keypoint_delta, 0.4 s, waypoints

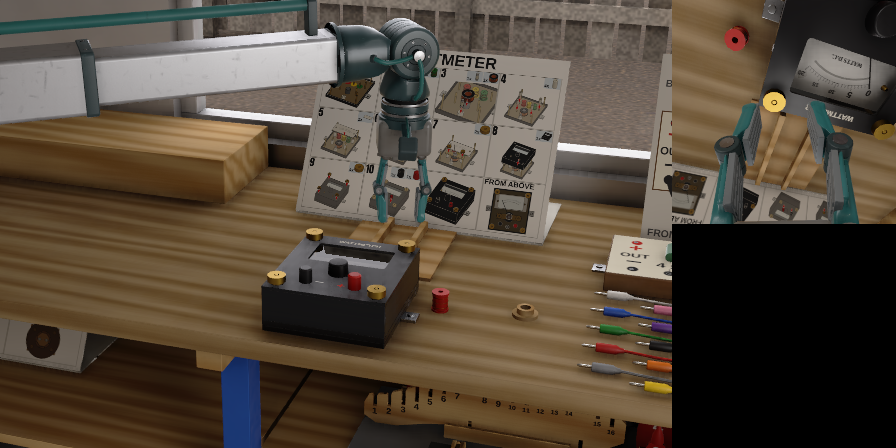R 94 568 1450, -1 100 0, -100 -1 -4, 39. Base. Camera 702, 0 38 93, 100 -1 0

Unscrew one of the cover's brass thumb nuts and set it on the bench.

R509538512478500451525500549
